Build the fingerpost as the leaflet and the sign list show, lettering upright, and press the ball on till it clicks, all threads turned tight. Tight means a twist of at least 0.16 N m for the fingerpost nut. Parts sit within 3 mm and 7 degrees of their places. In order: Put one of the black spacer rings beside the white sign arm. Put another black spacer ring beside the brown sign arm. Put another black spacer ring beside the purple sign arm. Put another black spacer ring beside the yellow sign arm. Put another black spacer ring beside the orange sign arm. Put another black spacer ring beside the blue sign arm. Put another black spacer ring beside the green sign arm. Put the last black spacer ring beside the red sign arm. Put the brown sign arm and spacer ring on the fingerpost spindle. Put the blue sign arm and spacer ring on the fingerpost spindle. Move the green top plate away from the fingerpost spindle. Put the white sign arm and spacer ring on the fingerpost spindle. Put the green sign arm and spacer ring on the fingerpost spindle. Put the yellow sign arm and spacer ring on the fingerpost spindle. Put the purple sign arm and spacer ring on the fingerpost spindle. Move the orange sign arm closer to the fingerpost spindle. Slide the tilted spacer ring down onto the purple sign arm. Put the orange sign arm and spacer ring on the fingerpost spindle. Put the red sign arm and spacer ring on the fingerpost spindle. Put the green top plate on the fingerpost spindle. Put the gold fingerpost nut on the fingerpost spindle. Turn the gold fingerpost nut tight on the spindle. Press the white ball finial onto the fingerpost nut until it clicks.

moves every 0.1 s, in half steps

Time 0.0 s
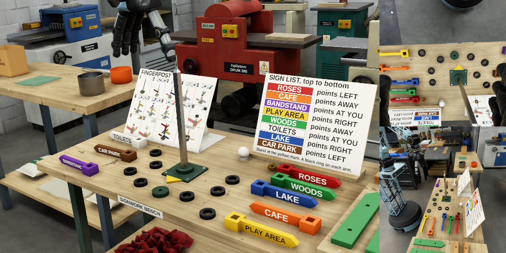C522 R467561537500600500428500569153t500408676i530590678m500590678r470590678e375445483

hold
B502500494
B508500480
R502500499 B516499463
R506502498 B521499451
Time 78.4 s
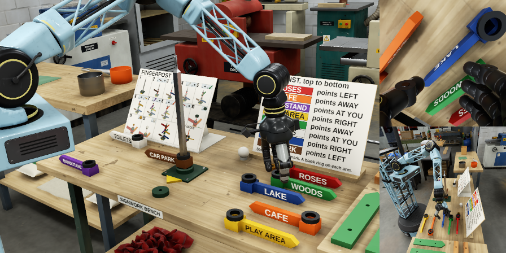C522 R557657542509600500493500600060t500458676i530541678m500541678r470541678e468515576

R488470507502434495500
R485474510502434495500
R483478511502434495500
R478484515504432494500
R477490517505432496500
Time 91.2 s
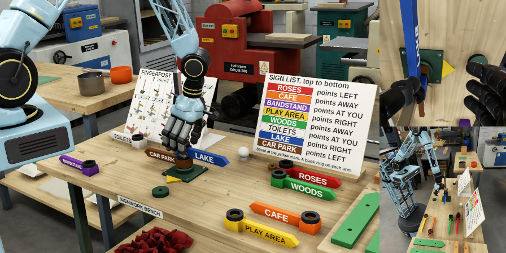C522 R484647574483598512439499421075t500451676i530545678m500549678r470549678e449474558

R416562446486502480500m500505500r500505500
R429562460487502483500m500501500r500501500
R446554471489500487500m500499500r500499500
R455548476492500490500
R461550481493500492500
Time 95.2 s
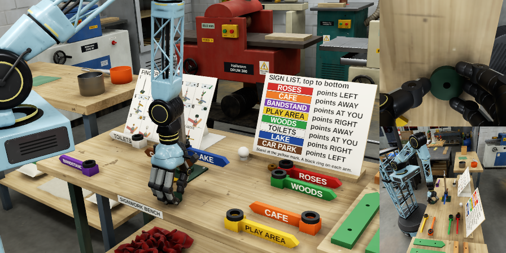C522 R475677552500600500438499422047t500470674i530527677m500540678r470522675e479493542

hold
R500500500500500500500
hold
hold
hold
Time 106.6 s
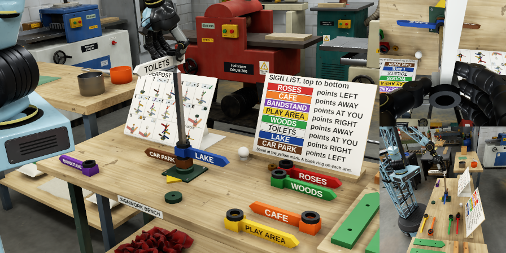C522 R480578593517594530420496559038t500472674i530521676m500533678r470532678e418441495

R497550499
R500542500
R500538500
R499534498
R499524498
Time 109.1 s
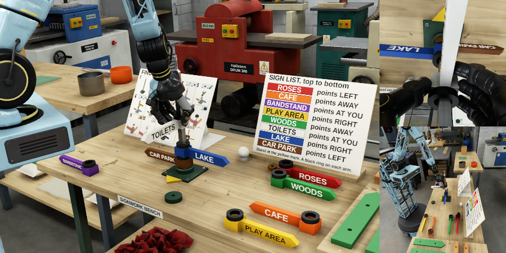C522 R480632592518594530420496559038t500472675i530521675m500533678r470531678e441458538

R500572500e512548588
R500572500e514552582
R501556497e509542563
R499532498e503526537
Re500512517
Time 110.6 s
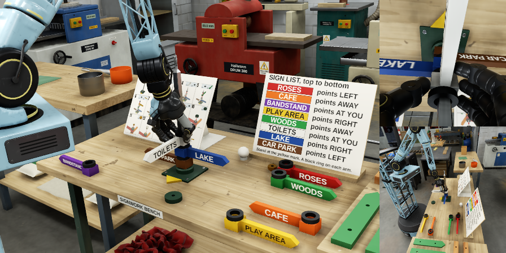C522 R480645592519593531420497559043t500469675i530523676m500535679r470533678e442469557

R472444483500502500500t500488501i500514502m500508499r500509500
R458420484500512500500t500482500i500518502m500510499r500511500
R452410492500522500500t500486501i500517502m500510500r500510500
R457420499500524500500i500512501m500506500r500506500
R468442501500522500500t500497500m500502500r500502500
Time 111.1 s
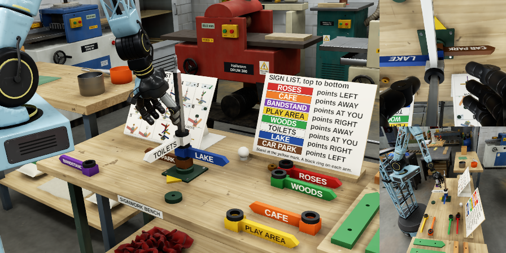C522 R469625589524593529429496570072t500453676i530544678m500547678r470546678e424453545

R482460503498520501500t500499500m500499500
R482466504498520501500
R482464504500520500500
R482464503500518500500
R484464502498518501500
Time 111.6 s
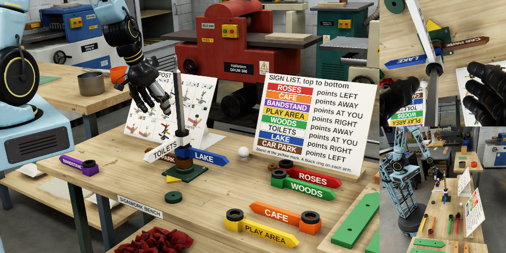C522 R465616590528593524442496582071t500452676i530545678m500546678r470546678e409448541

R484466504498518501500
R484466504499518498500
R486468503499520498500
R484466504500520500500
R484466504500520500500
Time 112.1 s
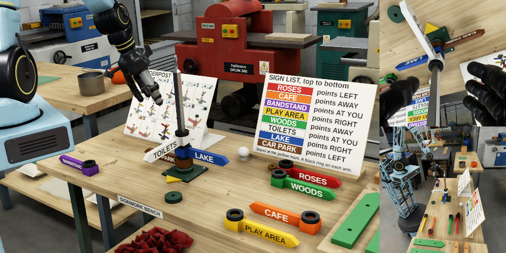C522 R461607590531593519458496590071t500452676i530545678m500546678r470546678e396444537

R488468502500520500500e461492483
R486470503497520499500e469492480
R486460503497524499500e472490470
R482446503500532500500e475486456
R480436503500540500500e485484448
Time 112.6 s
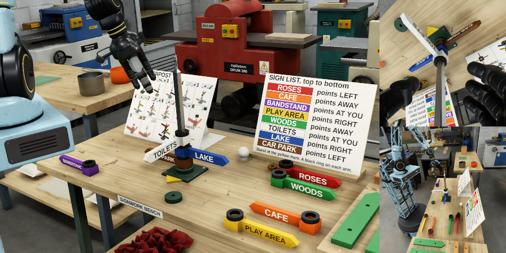C522 R456595591535593511480496598071t500452676i530545678m500546678r470546678e387441529

R480430499498546501500e494486445
R488418490498556501500e500486438
R499410475498566501500
R524422455498572501500
R548448441498572501500
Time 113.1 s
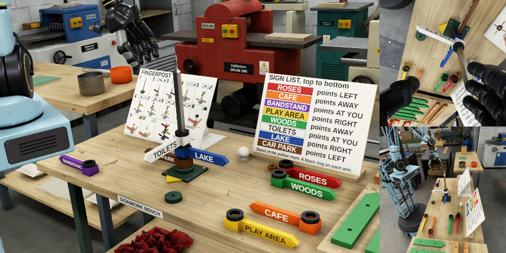C522 R458575583534593490536497593071t500452676i530545678m500546678r470546678e388438513

R564478437498572501500
R574498436498572501500
R578514441498572501500
R578522445498570501500
R577530449497570499500
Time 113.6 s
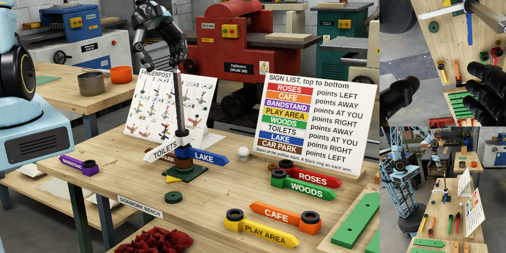C522 R477577568520594471585498552071t500452676i530545678m500546678r470546678e391441527

R577536456499570498500e533542616
R577542460500568500500
R575544465500566500500
R575548467500568500500
R575552472502568499500
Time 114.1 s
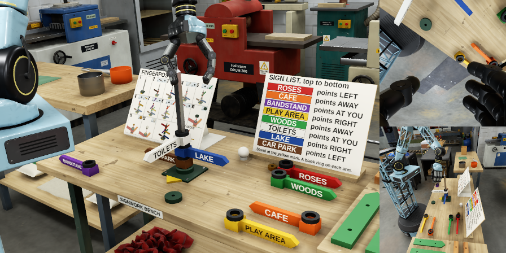C522 R496588558497593464600499491071t500452676i530545678m500546678r470546678e405454556

R576558475501568497500
R575560478501570497500
R575562482502570499500
R574566487502570499500
R572568488502570499500e602586532
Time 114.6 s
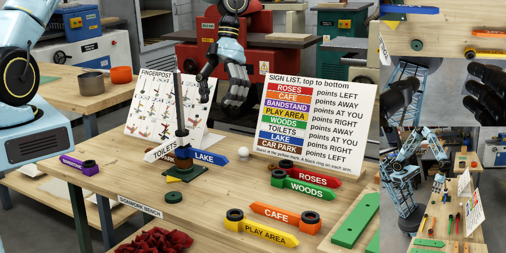C522 R516605554476593473573499432071t500452676i530545678m500546678r470546678e432475572

R572570492503570497500
R571572497503568497500
R571576497503570497500
R572580498503570497500
R574582502503570497500
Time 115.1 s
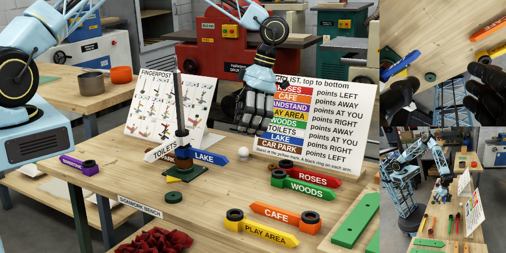C522 R534625554466594492518499402071t500452676i530545678m500546678r470546678e458498574

R573584507504570499500
R574590508503570497500e576588480
R574596510501570497500
R576600514500568496500
R575604517502564495500
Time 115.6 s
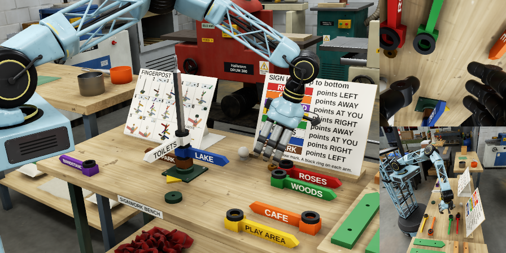C522 R555650557468594514456498410071t500452676i530545678m500546678r470546678e479523568

R568600517502558495500
R551586515502542495500e535568480
R535564513502526495500e522552490
R516534509e509526496
Re501504502
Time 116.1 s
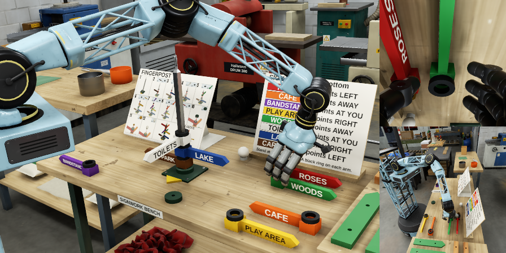C522 R565668560474594523433499425071t500452676i530545678m500546678r470546678e488540563

hold
R498498501
R500504500500500500500t500502500i500498500m500498500r500498500
R500522500t500505500i500495500m500495500r500495500
R500538500500502500500
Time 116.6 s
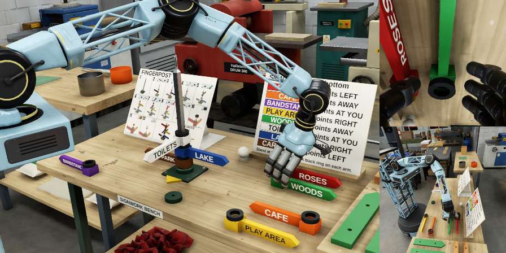C522 R565670560474594523433500426066t500454676i530543678m500544678r470543678e488541563

R500538500t500505500i500495500m500495500r500495500
R502524499t500501500i500499500m500499500r500499500
R500512500t500507499i500496499m500496499r500497499
Rt500501500i500498500m500498500r500499500
Rt500503500r500498500
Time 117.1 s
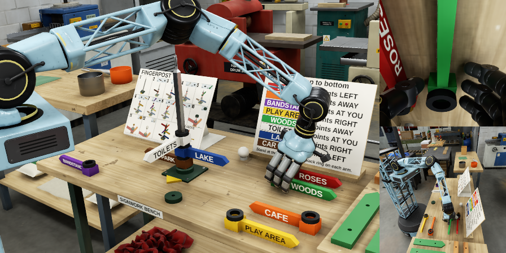C522 R565675560475594523433499426057t500459675i530540678m500539678r470539678e489544563

Rt500508499i500495500m500496500r500495500
Rt500514497i500492499m500493499r500492499
R501502502t500522494i500486498m500488498r500488498
R501500502t500526492i500482497m500485497r500485497
Rm500486497r500485497
